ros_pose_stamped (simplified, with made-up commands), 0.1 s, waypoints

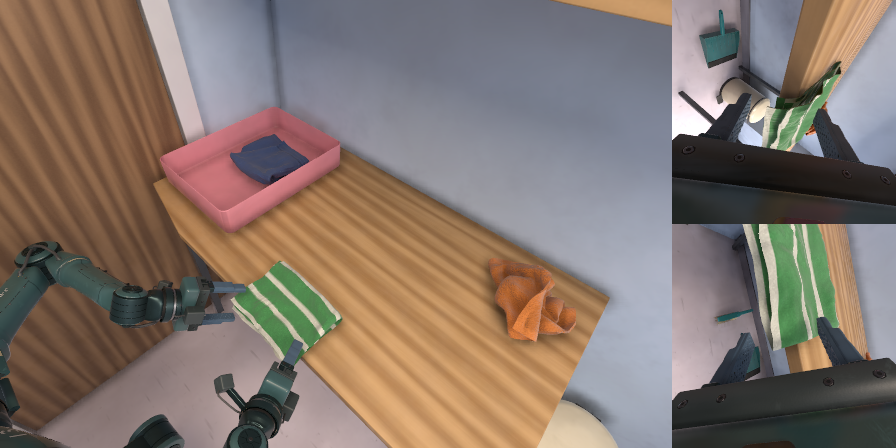R 486 -73 760, 76 45 -47, 52 -1 85, 75. L 487 118 760, 80 -34 -50, 53 -1 85, 75. Base. Camera 330 -340 1475, 50 47 -72, 70 -72 2
right_pose: {position: {x: 0.4861, y: -0.0731, z: 0.7599}, orientation: {x: 0.524, y: 0.678, z: 0.479, w: 0.194}}
right_gripper: {position: 0.0751}
left_pose: {position: {x: 0.4869, y: 0.1184, z: 0.7598}, orientation: {x: 0.670, y: 0.548, z: 0.234, w: 0.442}}
left_gripper: {position: 0.0748}
base: {forward: 0.0000, left: 0.0000, turn_left: 0.000}

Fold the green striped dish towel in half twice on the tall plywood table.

right_pose: {position: {x: 0.4894, y: -0.0729, z: 0.7604}, orientation: {x: 0.525, y: 0.677, z: 0.478, w: 0.192}}
left_pose: {position: {x: 0.4913, y: 0.1180, z: 0.7607}, orientation: {x: 0.669, y: 0.552, z: 0.228, w: 0.442}}
left_gripper: {position: 0.0718}
base: {forward: 0.0002, left: 0.0000, turn_left: 0.000}
